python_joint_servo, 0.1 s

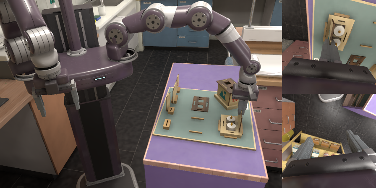R joints -22 13 2 128 0 37 22, 341 -78 333, 0 0 -100, 0 100 0, 94. L joints 60 69 6 65 0 41 88, 316 634 109, 0 0 -100, -54 -84 0, 3. Torso joints 879. Base. Camera 1014 25 773, -81 20 -55, 28 96 -7
right.servo_j([-0.376, 0.231, 0.028, 2.234, 0.000, 0.649, 0.376])
right.gripper.move(0.094)
left.servo_j([1.048, 1.211, 0.097, 1.126, -0.006, 0.707, 1.531])
left.gripper.move(0.003)
torso.move(0.879)
base.move(0.000, 0.000, 0.000)

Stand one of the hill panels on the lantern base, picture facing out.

right.servo_j([-0.381, 0.234, 0.026, 2.230, -0.002, 0.654, 0.382])
left.servo_j([1.049, 1.257, 0.098, 1.092, -0.003, 0.698, 1.527])
left.gripper.move(0.000)
